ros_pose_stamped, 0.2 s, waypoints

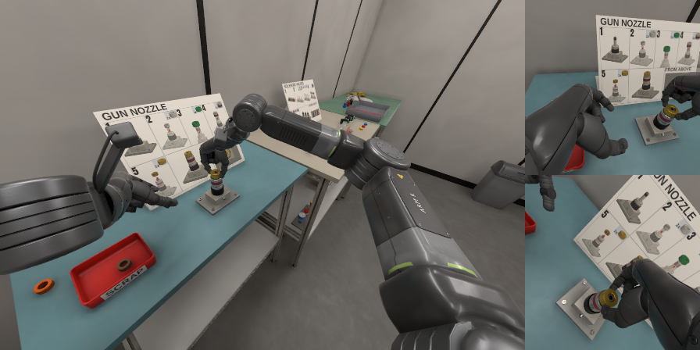R 590 -159 116, 0 0 -100, 79 62 0, 14, tips 15 26 124, 15 67 125, 6 44 67, -9 40 60, -21 39 54. L 497 -12 157, 30 -60 -74, -89 -45 0, 35, tips 15 -12 124, 15 -81 126, 7 -43 74, -10 -40 66, -22 -40 59. Base. Camera 152 -46 437, 68 -44 -59, -49 -87 8
right_pose: {position: {x: 0.5898, y: -0.1589, z: 0.1158}, orientation: {x: -0.437, y: -0.900, z: 0.002, w: 0.001}}
right_gripper: {position: 0.0140}
right_thumb: {thumb_x: 0.0147, thumb_y: 0.0264, thumb_z: 0.1243}
right_index: {index_x: 0.0149, index_y: 0.0671, index_z: 0.1253}
right_middle: {middle_x: 0.0060, middle_y: 0.0438, middle_z: 0.0672}
right_ring: {ring_x: -0.0094, ring_y: 0.0399, ring_z: 0.0597}
right_little: {little_x: -0.0210, little_y: 0.0394, little_z: 0.0541}
left_pose: {position: {x: 0.4970, y: -0.0117, z: 0.1571}, orientation: {x: 0.795, y: -0.490, z: 0.305, w: 0.187}}
left_gripper: {position: 0.0354}
left_thumb: {thumb_x: 0.0153, thumb_y: -0.0117, thumb_z: 0.1242}
left_index: {index_x: 0.0152, index_y: -0.0810, index_z: 0.1256}
left_middle: {middle_x: 0.0066, middle_y: -0.0432, middle_z: 0.0743}
left_ring: {ring_x: -0.0097, ring_y: -0.0403, ring_z: 0.0658}
left_little: {little_x: -0.0217, little_y: -0.0396, little_z: 0.0591}
base: {forward: 0.0000, left: 0.0000, turn_left: 0.000}

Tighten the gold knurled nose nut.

right_pose: {position: {x: 0.5900, y: -0.1589, z: 0.1155}, orientation: {x: -0.635, y: -0.773, z: 0.002, w: 0.002}}
right_gripper: {position: 0.0000}
right_thumb: {thumb_x: 0.0166, thumb_y: 0.0395, thumb_z: 0.1210}
right_index: {index_x: 0.0168, index_y: 0.0527, index_z: 0.1213}
right_middle: {middle_x: 0.0060, middle_y: 0.0438, middle_z: 0.0642}
right_ring: {ring_x: -0.0104, ring_y: 0.0409, ring_z: 0.0567}
right_little: {little_x: -0.0210, little_y: 0.0404, little_z: 0.0520}
left_pose: {position: {x: 0.4967, y: -0.0118, z: 0.1572}, orientation: {x: 0.795, y: -0.489, z: 0.305, w: 0.188}}
left_gripper: {position: 0.0356}
left_thumb: {thumb_x: 0.0154, thumb_y: -0.0113, thumb_z: 0.1242}
left_index: {index_x: 0.0153, index_y: -0.0808, index_z: 0.1256}
left_middle: {middle_x: 0.0066, middle_y: -0.0436, middle_z: 0.0738}
left_ring: {ring_x: -0.0097, ring_y: -0.0403, ring_z: 0.0651}
left_little: {little_x: -0.0216, little_y: -0.0396, little_z: 0.0591}
base: {forward: 0.0001, left: 0.0000, turn_left: 0.000}
